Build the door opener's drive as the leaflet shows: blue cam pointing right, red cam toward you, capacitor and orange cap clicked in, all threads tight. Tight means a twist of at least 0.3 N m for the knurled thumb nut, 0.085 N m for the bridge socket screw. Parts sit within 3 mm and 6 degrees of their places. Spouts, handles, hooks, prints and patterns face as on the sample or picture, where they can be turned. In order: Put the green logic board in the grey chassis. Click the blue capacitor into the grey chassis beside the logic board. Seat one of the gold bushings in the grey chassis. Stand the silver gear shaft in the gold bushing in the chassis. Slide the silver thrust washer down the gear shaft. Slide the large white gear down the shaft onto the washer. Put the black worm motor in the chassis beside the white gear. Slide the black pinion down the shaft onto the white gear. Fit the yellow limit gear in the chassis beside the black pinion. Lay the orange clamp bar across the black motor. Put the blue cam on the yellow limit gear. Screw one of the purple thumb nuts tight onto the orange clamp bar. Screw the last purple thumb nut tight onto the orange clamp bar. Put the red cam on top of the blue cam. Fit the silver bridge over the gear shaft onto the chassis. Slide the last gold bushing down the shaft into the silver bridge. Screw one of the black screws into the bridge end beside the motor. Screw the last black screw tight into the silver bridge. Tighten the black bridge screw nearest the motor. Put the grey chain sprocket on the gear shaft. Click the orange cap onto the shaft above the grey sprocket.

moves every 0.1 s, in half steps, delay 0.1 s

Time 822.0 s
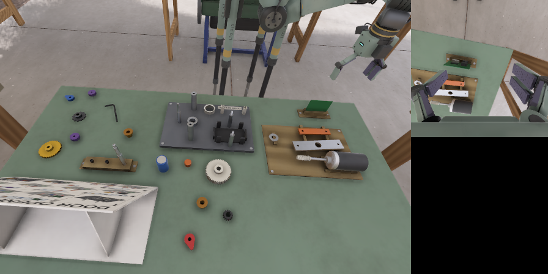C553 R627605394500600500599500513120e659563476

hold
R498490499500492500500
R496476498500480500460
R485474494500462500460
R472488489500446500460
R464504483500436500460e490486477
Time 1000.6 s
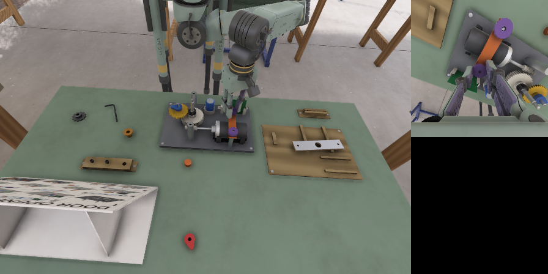C553 R527617366500600500405500470026e579573438

R499500497500626500500e501502498
R499500497500626500500e498496499
R498500499500624500500e498496499
R498500499500624500500e499498497
R498500499500626500500e497492501
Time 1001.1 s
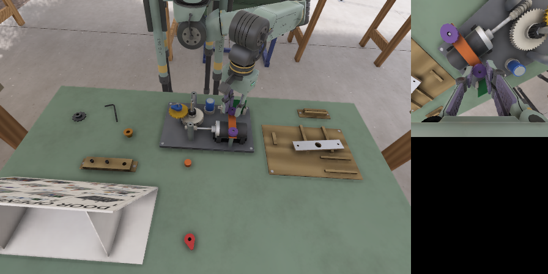C553 R527617365500600500429500571026e579573438

R498500499500626500500e500504496
R498500499500622500500e499498497
R498500499500622500500e502506496
R497500501500626500500e498496499
R497500501500626500500e497494501
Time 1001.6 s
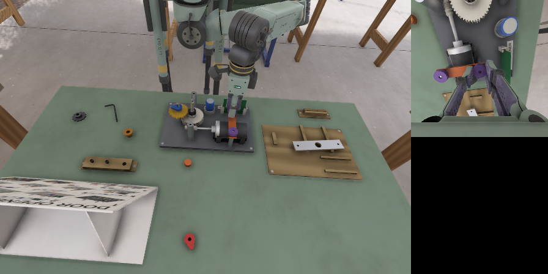C553 R527617365500600500541500591026e579573438

R497500501500626500500e499496502
R499500502500626500500e497494501
R499500502500624500500e501504498
R500500500500622500500
R500500500500618500510
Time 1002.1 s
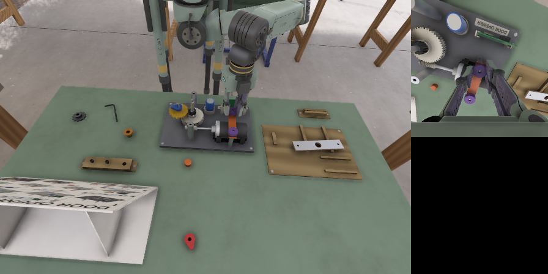C553 R527618365500600500599500515026e579573438

R500500500500574500509
hold
hold
hold
hold
R500500500500452500500e494474509
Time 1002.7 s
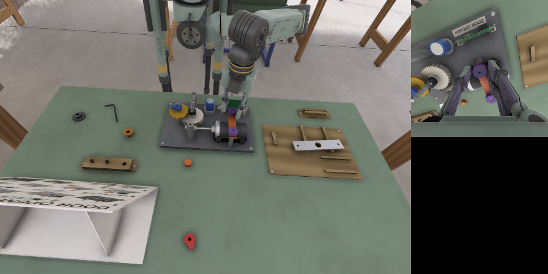C553 R527618365500600500592500460035e580579435

R500500500500402500500
R500498500500378500500
R500500500500376500500e485442520
R500500500500376500500
R502500501500376500500e488462514
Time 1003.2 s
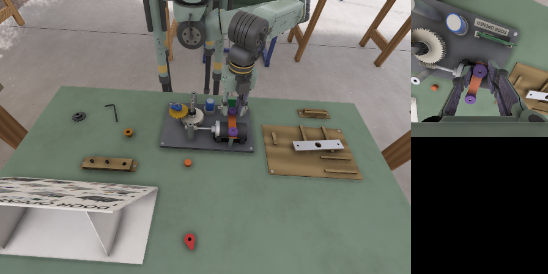C553 R527618365500600500590500544035e577566440

R500500500500374500500e492476510
R500500500500374500500e499498502
R500500500500376500500e498494504
R500500500500376500500e502502501
R500500500500376500500e504510500
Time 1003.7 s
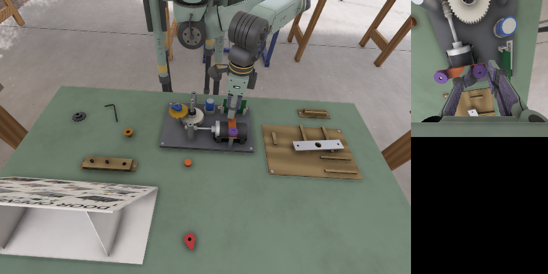C553 R527618365500600500512500599035e576563441

R500500500498378499500e502504501
R500500500498374499500e502504501
R500498500500376500500e499496502
R500500500500376500500e499498502
R502500501500376500500e499498502
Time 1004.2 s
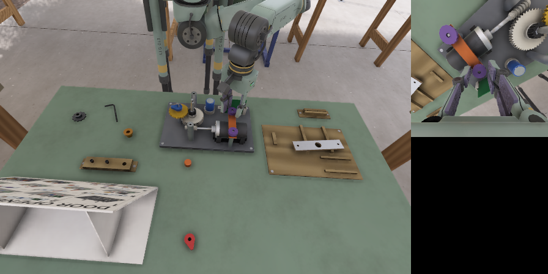C553 R527617365500600500411500546035e576564441

R500500500500376500500e500500500
R500500500500378500500e501504498
R500500500500376500500e501504498
R500500500500376500500e499498502
R500500500500376500500e500500500
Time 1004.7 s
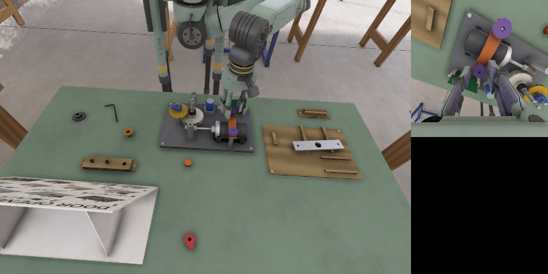C553 R527617365500600500419500441035e576564441

R499500502500378500500e497492503
R500500500500376500500e500500500
R500500500500374500500e497494501
R500500500500376500500e498498499
R500500500500384500485
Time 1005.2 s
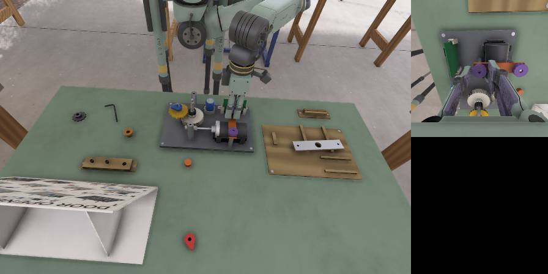C553 R527617365500600500515500401035e576563442

R500500500500424500500e491480505
R500500500500472500500
R500500500500496500500
hold
hold
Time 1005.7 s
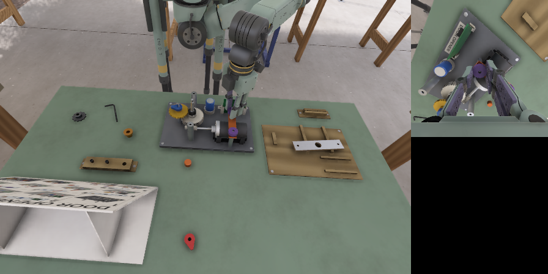C553 R527618366500600500557500418026e575560442

R500500500500500500492
hold
hold
hold
hold
R501500498500550500500
